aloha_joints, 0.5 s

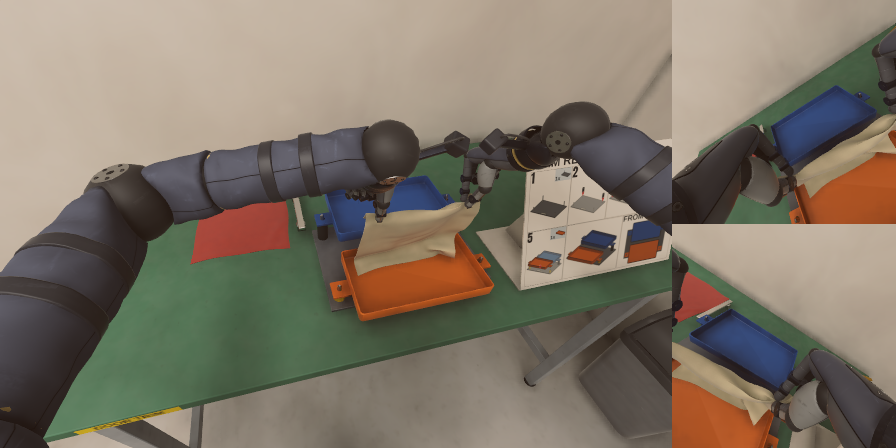R joints 75 52 -67 95 71 -65 28, 619 -226 221, -3 12 -99, 96 28 0, 0, tips 15 29 124, 18 43 123, 6 45 63, -10 43 56, -22 42 51. L joints 84 10 -80 95 47 -98 97, 562 -48 227, 3 -12 -99, -96 -28 0, 0, tips 15 -31 124, 18 -44 123, 6 -45 62, -10 -43 56, -22 -42 51. Torso joints 752. Base. Head 3 45. Camera 132 4 615, 71 4 -71, 5 -100 0
[1.466, 0.172, -1.399, 1.651, 0.815, -1.705, 1.686, 0.00, 0.015, -0.031, 0.124, 0.018, -0.044, 0.123, 0.006, -0.045, 0.062, -0.010, -0.043, 0.056, -0.022, -0.042, 0.051, 1.302, 0.907, -1.161, 1.657, 1.245, -1.140, 0.481, 0.00, 0.015, 0.029, 0.124, 0.018, 0.043, 0.123, 0.006, 0.045, 0.063, -0.010, 0.043, 0.056, -0.022, 0.042, 0.051, 0.752, 0.000, 0.000, 0.000, 0.053, 0.784]

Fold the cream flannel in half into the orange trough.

[1.385, 0.152, -1.479, 1.775, 0.744, -1.743, 1.839, 0.00, 0.017, -0.049, 0.118, 0.021, -0.030, 0.116, 0.006, -0.045, 0.063, -0.010, -0.043, 0.056, -0.022, -0.042, 0.051, 1.162, 1.056, -1.176, 1.849, 1.172, -1.028, 0.558, 0.00, 0.017, 0.046, 0.119, 0.021, 0.031, 0.117, 0.006, 0.045, 0.063, -0.010, 0.043, 0.056, -0.021, 0.042, 0.051, 0.751, 0.000, 0.000, 0.000, 0.053, 0.784]
